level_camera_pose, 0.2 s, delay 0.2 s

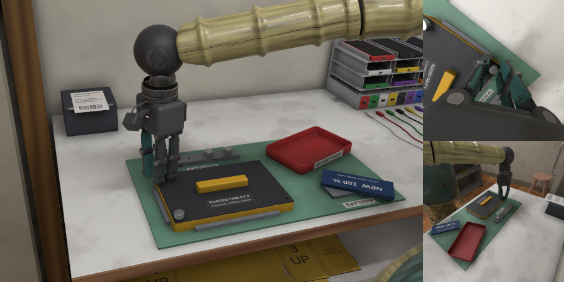R -77 465 748, 0 100 0, -62 0 78, 24. Camera 513, 2 47 88, 100 -5 0
R481616437500600500438500578024

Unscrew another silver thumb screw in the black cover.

R481616437500600500520500598024
